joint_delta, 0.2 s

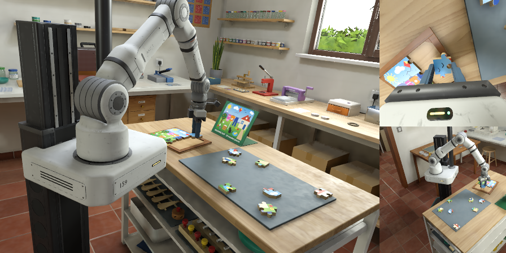R joints -87 46 98 0 37 44, 90 558 68, 0 -1 -100, 68 -73 1, 43. Torso joints 525. Base. Camera 617 -569 507, -42 85 -31, 88 47 8

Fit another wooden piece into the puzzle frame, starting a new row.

R480527442504523781490 B500500500
